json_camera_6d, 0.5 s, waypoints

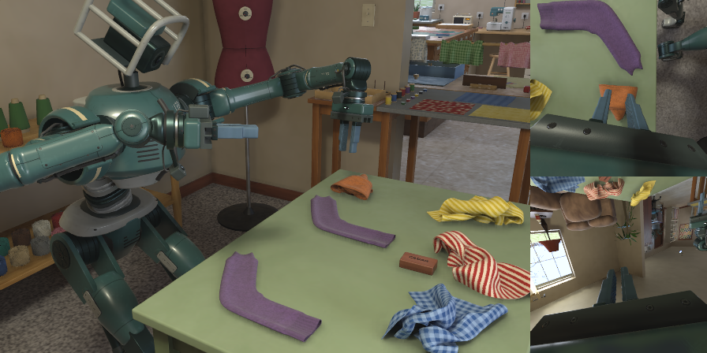R -26 -82 930, 99 1 16, -15 -25 96, 10. L 225 -79 1385, -8 98 17, -63 -19 75, 26. Base. Camera 1362, -2 -94 -35
{"right": {"position": [-0.026, -0.082, 0.930], "rotation": [-0.045, 0.968, 0.247, -0.149, -0.251, 0.957], "gripper": 0.010}, "left": {"position": [0.225, -0.079, 1.385], "rotation": [-0.771, 0.049, -0.635, -0.631, -0.186, 0.753], "gripper": 0.026}, "base": [0.000, 0.000, 0.000]}

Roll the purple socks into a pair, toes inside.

{"right": {"position": [-0.026, -0.082, 0.930], "rotation": [-0.045, 0.968, 0.246, -0.149, -0.250, 0.957], "gripper": 0.010}, "left": {"position": [0.225, -0.079, 1.385], "rotation": [-0.771, 0.049, -0.635, -0.631, -0.186, 0.753], "gripper": 0.026}, "base": [0.000, -0.040, 0.000]}
